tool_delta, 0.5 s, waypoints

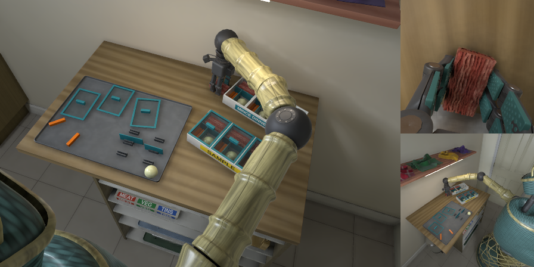R 132 936 914, 0 100 0, 63 1 78, 46. Base. Camera 954, 4 82 58, 100 -5 0

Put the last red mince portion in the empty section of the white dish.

R486502443500500500499 B500500500
